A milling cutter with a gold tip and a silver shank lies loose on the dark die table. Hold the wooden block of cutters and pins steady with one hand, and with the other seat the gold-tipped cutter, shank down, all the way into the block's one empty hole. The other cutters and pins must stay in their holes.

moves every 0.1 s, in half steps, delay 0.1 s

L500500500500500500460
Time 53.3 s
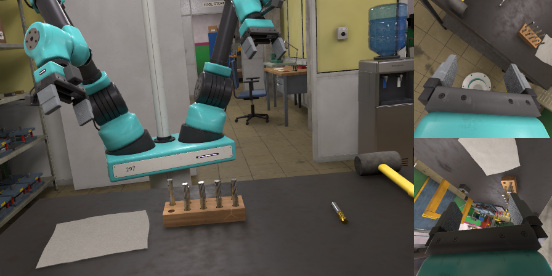C514 R422533444532580449530543585094 L542512525522580444411493454094

L502506489500500500460
L505514470503502499460
L510526444504504498460
L514536421504506498500
L516546403504506498500
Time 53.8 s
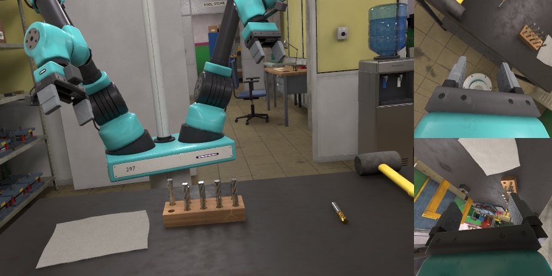C514 R422533444532580449530543585094 L544517514522581446410495456053

L516552391504506498500
L518556388501506498500
L519558391499506497500
L519560391498506496500
L518560392497506498500
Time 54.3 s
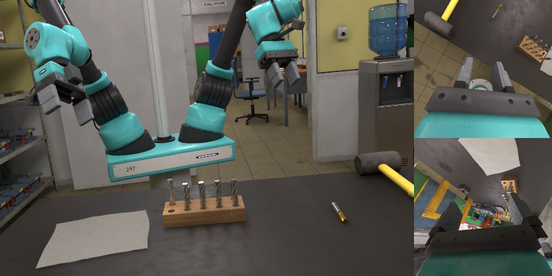C514 R422533444532580449530543585094 L549533484520582446408497462040

L518564392495506497500
L517566394495504497500
L517568397495504497500
L516570398493504496500
L516574398493504496500
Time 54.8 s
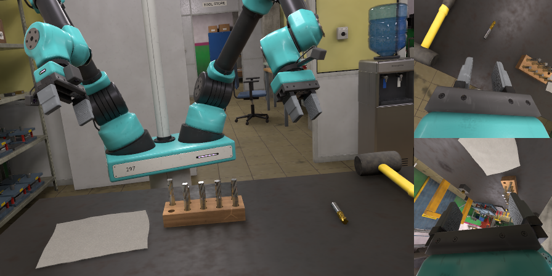C514 R422533444532580449530543585094 L554551455520579442406499466040

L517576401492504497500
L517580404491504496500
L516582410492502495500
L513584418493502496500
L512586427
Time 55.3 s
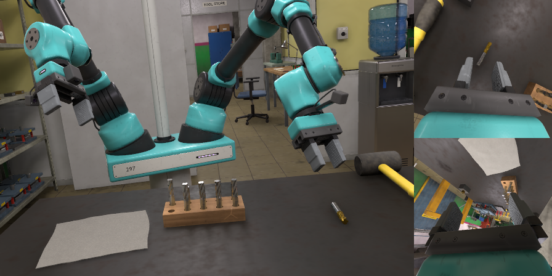C514 R422533444532580449531543585094 L558574429520575437405500469040

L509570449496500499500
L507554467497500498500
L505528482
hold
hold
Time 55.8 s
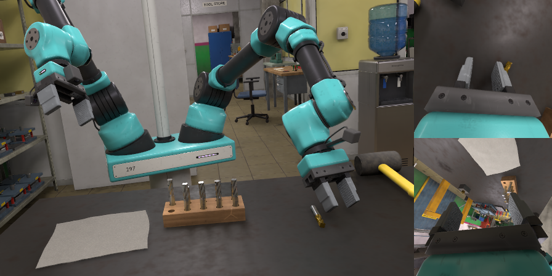C514 R422533444532580449530543585094 L559586421521573435405500470040

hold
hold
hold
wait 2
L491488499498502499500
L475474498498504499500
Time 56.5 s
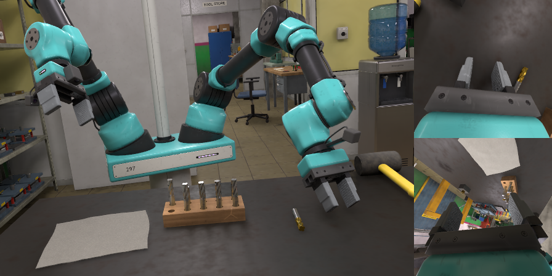C514 R422533444532580449530543585094 L559585421521573435405500470040

L447470494497506501500
L423478490497510501500
L412496488500512500500
L420516491502510501500
L442528493502506501500
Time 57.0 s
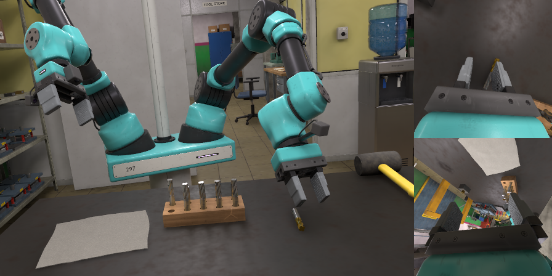C514 R422533444532580449530543585094 L539582419515572433402500478040

L469526496503504499500
L487518498
hold
hold
hold
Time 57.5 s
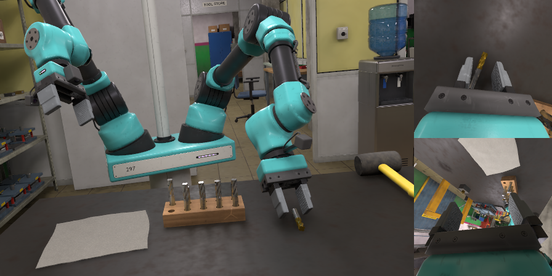C514 R422533444532580449530543585094 L535586418514573433402500480040

L501502498
L502506497
L503508495
L503510495
L504510498
L503510499
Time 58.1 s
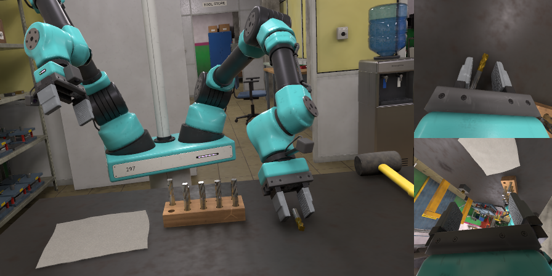C514 R422533444532580449530543585094 L536588417514573433402500480040

L500510500
L500500500
hold
hold
hold
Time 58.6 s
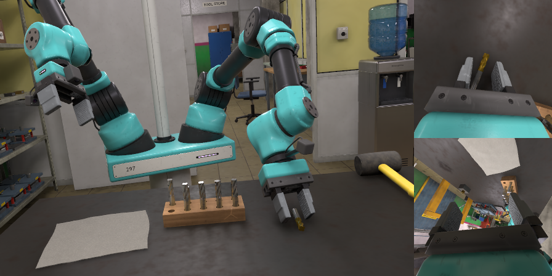C514 R422533444532580449530543585094 L536588417514573433402500480040

hold
hold
L501500498499500502460
hold
L500500500500500500500
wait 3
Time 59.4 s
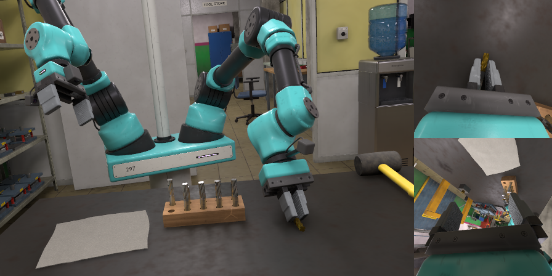C514 R422533444532580449530543585094 L536588417514573433402500480010

hold
hold
R519506503502490511460 L498486513497508498500
R541514507507480522460 L496472531492520495500
R563522513514468530460 L496470554492532495500
R577528517519458536460 L490474574494542494500
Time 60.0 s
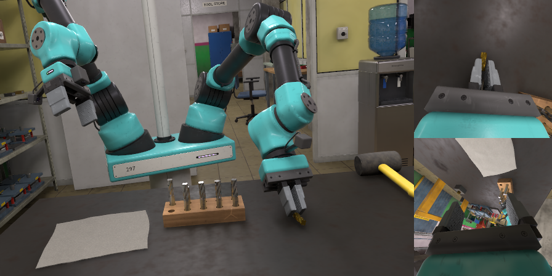C514 R428535445528585455517542589076 L535584421508570429401502490010

R586530518524450537500 L491480587492548495500
R590534520531446532500 L490488596488552497500
R590534520535446523500 L489500593489548498500
R583532518535448513500 L489506579494544501500
R573530516534452503500 L491510561501540503500
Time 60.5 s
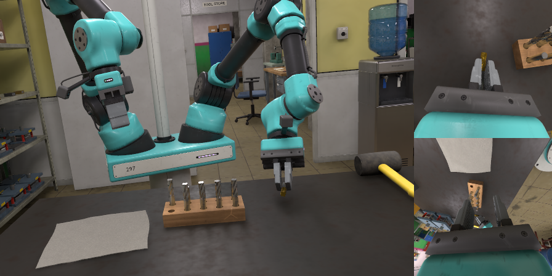C514 R452544451516598490463515592041 L533581445479564426406507533010

R567530518534454499500 L495512552503536502500
R573534519540450490500 L495514544509534501500
R583542518546444480500 L495518537516532498500
R582546517546444470500 L497518527518528495500
R577548517544448462500 L498516518515520495500
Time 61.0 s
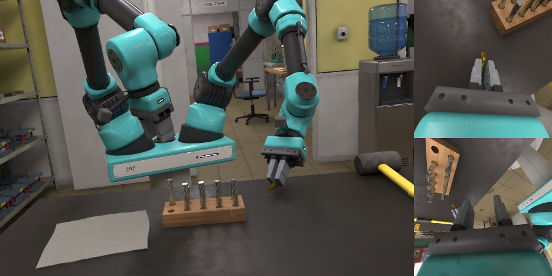C514 R473554456519591536424491564041 L531584457457569442421502562010

R558542514536460464500 L496510509509512497500
R538536508526472471500
R518522505515484481500
L502500501
hold
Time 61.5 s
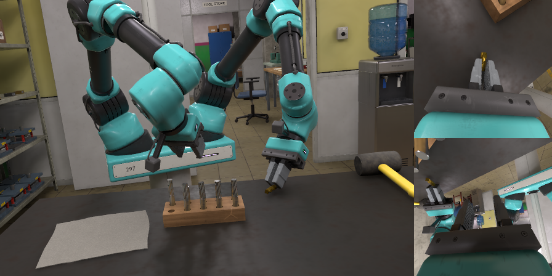C514 R485563459526573563408500538041 L531586459454573450426500568010

hold
hold
L500502500
L500508500
L500510500
L500510500
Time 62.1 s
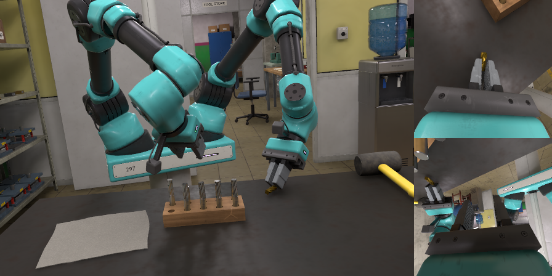C514 R484563459526573563408500538041 L531587459454573450426500568010

L500510500
L500512500
L500500500
hold
L498500499
hold
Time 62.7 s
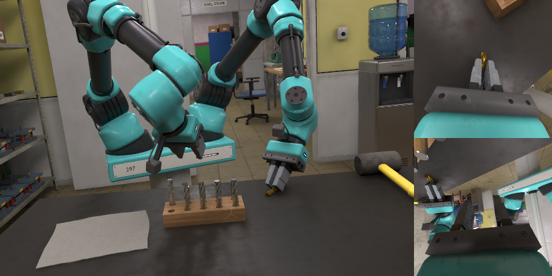C514 R484563459526573563408500538041 L531588459454573450426500568010

hold
hold
L500500500500500500524
hold
hold
hold
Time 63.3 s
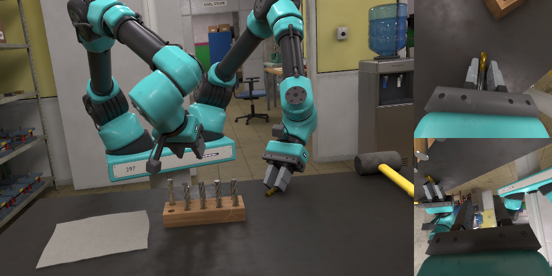C514 R484563459526573563408500538041 L531588459454573450426500568029

hold
hold
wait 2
R516504501500498500500 L507482507500506500500
R535510501500496500500 L516462515497512501500
R560516503500494500500 L528442530494522501500
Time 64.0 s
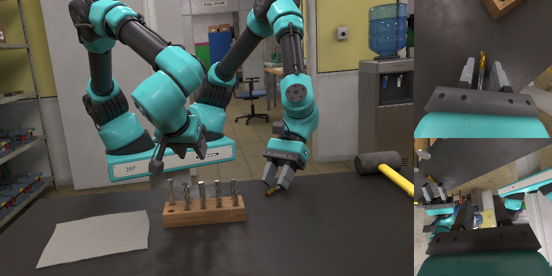C514 R488564459526573563407500537041 L533584460452573451429501571034

R579524504500492500500 L538430544494532501500
R595530505500492500500 L551422557493540500500
R603536503500492500500 L557420563496546499540
R607542505500492500500 L562418569498550499540
R599546502498492499500 L561424571501550496540
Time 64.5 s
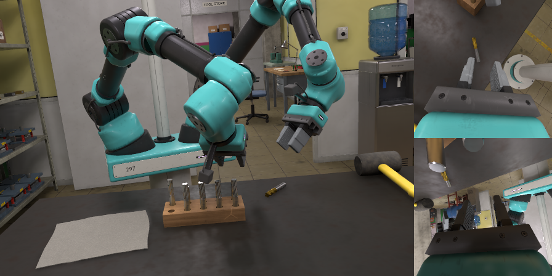C514 R513572460520573565405500530041 L546564476437571469460504592043

R588552505 L561432571503548495540
R568554501500498500500 L555444562505544496540
R547548502 L545460548507538497533
R526536500 L530476534508528498500
R510518499 L514490519506516499500
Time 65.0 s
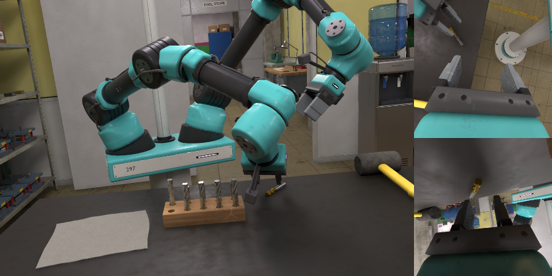C514 R529585461518573565404500527041 L559550491433574497496501600088

hold
R500500500
hold
L500500500
hold
R500502500
R501504498
R501508498
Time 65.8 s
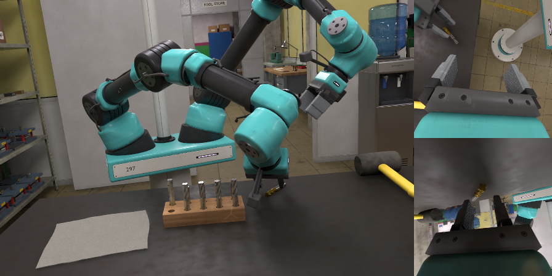C514 R530586461519573565404500527041 L560550492433574499499500600094

R501510498
R500512500
R500512500
R500510500
R500510500
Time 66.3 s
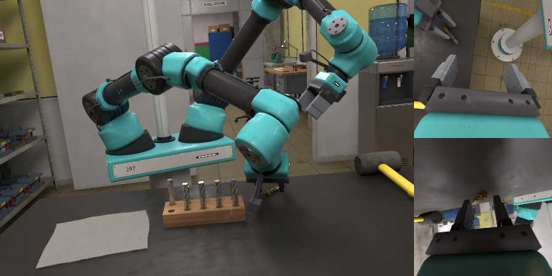C514 R530589461519573565404500527041 L560550492433574499499500600094

R498510499
R498512499
R500500500
hold
hold
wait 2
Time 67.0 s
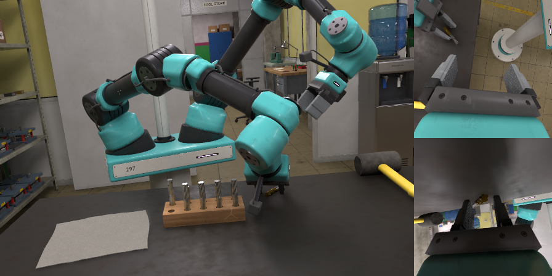C514 R530590461519573565404500527041 L560550492433574499499500600094

hold
R500500500500500500460
hold
hold
hold
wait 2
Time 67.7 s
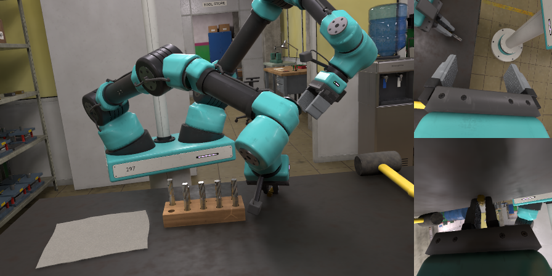C514 R530590461519573565404500527011 L560550492433574499499500600094

hold
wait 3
R493482496499498497500 L492502490
R485460490497496491500 L483506479500502500500
R470436483493490478500 L470510466
R455422478487482465500 L461514453500502500500
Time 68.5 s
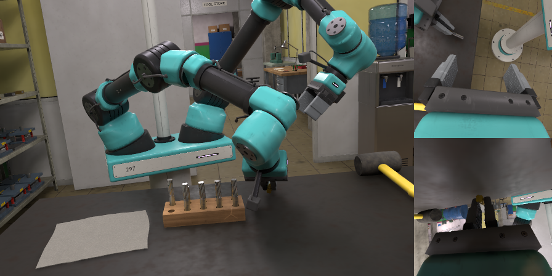C514 R528584460521574564403506525010 L557551489433574500499500600094

R439418470475474450500 L452518442500504500500
R431424467467468440500 L446524436
R426432464460464436500 L441526433501502498500
R426442464455462437500 L440528430
R429454466448462440500 L443528430500500500500
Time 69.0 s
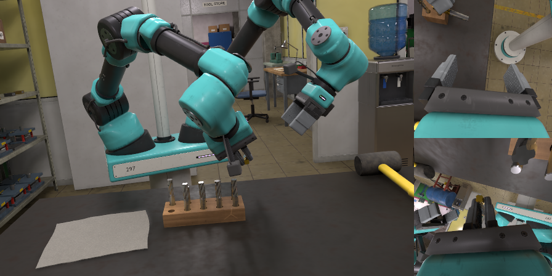C514 R510564451544573552418556489010 L543557472434575502502499600094

R431462467445462445500 L444528432
R429468466439464451500 L442530431
R431476467436466456500 L444532432
R431482467430466461500 L443536434497498501500
R429490466427466469500 L442538436497496501500
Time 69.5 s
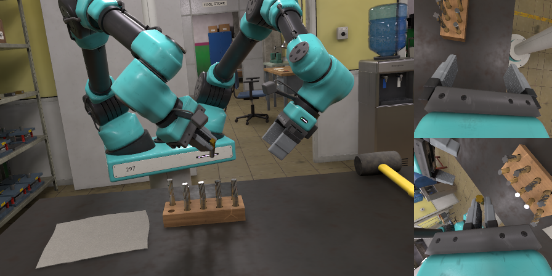C514 R491555441565570530463563431010 L527565453433575502502499600094

R432502465425466475500 L444538440498496499500
R435516465427468481500 L449540443
R441536466436472489500 L455540452500498500500
R449556469446476496500 L460540462
R469558478467484500500 L470530476499498502500
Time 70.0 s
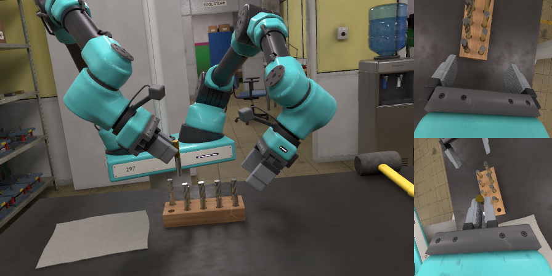C514 R474559431573568504497509401010 L513576437433575500500500600094

R487546487 L479522484
R499526494499498502500 L491512492500498500500
hold
L502500501
hold
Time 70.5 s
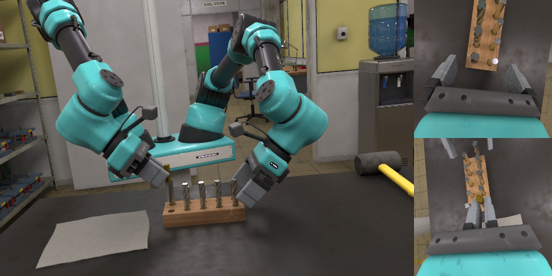C514 R471568429573569501502500400010 L510580434433574499498500600094

hold
hold
R497508501498500499500 L491514499
R497516501 L479528499500500500468
R498520499 L477534499
R500516500 L484530499
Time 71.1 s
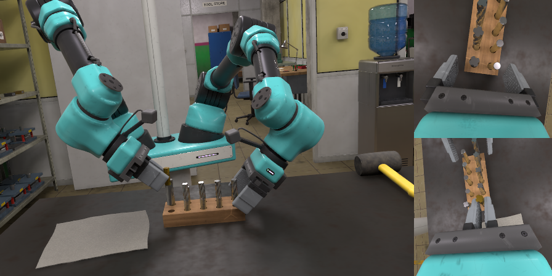C514 R470570429573568501502499400010 L506584434433574499499500600081

R500510500 L491520499
hold
R500500500
hold
L500502500500500500493
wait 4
R500502500
R499506502
R499510502
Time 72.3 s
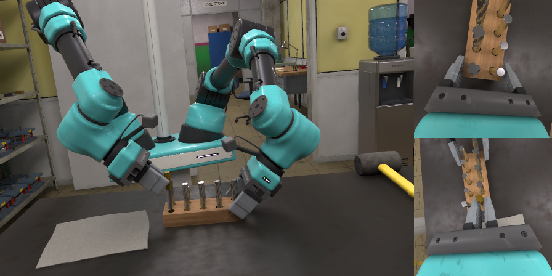C514 R470572429573568501502499400010 L505587434433574499499500600068

R500510500
R500510500
R500510500
R500512500
R500512500
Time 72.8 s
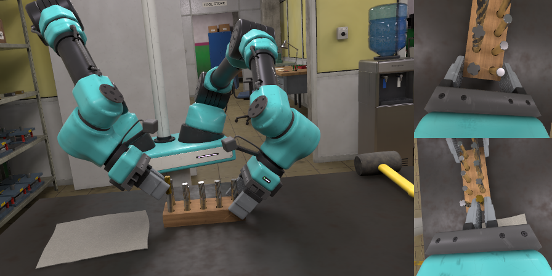C514 R470575429573568501502499400010 L505587434433574499499500600068

R500512500
R500512500
R500510500
R500510500
R500512500
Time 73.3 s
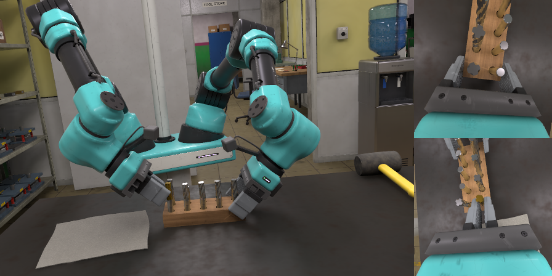C514 R470578429573568501502499400010 L505587434433574499499500600068

R500512500
R500500500 L500500500
hold
hold
hold
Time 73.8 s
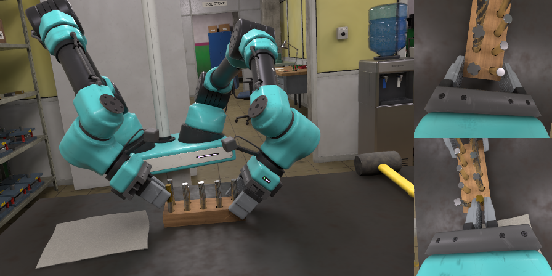C514 R470579429573568501502499400010 L505587434433574499499500600068

hold
hold
R500500500500500500511
hold
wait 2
L500500500500500500526
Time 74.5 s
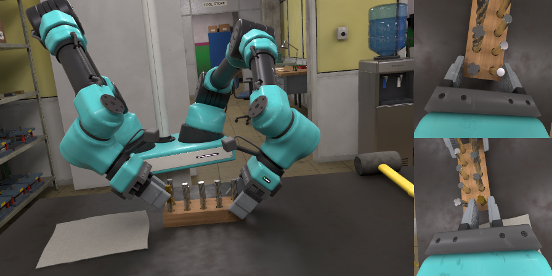C514 R470579429573568501502499400021 L505587434433574499499500600068

R488494500
R471486500
R455468499 L507490500
R447454501 L514476500
R447442501 L528460501
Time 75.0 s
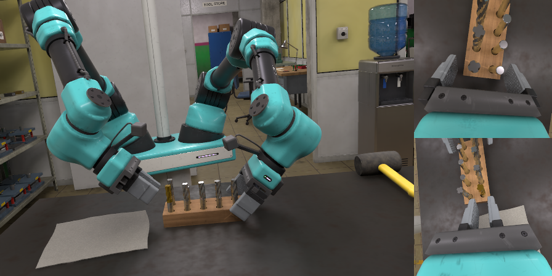C514 R462573429573568501502499400021 L507584434433574499499500600094

R452438500502500501540 L539448499
R464448500502500501540 L546446499
R477464499500500500540 L547450502
R488480500500500500540 L540460500
R497492501500498500540 L529472500
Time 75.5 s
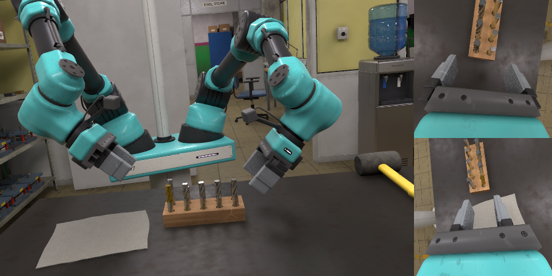C514 R453561429573568501502499400051 L518571434433574499498500600094

R500498500500498500540 L516486498
R500500500500500500535
hold
hold
hold
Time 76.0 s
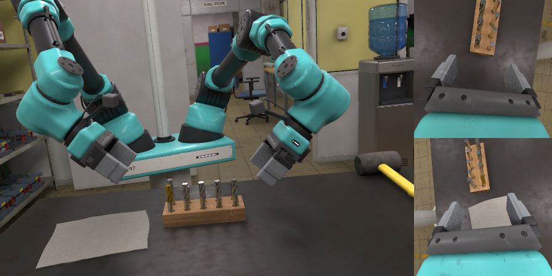C514 R453560429573568501502499400094 L520569434433574499498500600094

hold
hold
hold
hold
hold
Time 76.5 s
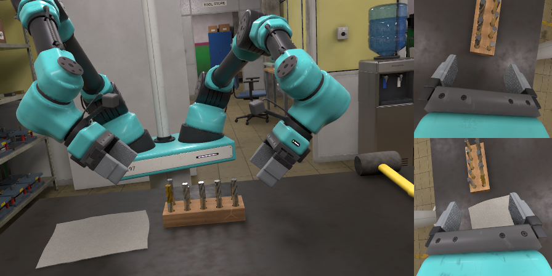C514 R453560429573568501502499400094 L520569434433574499498500600094

hold
hold
hold
hold
hold
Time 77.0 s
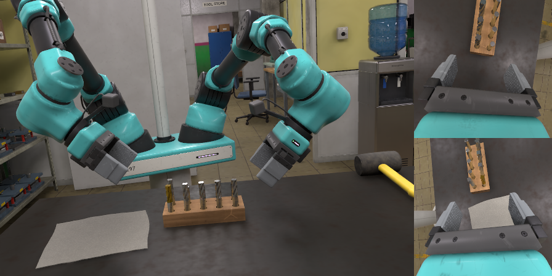C514 R453560429573568501502499400094 L520569434433574499498500600094

done
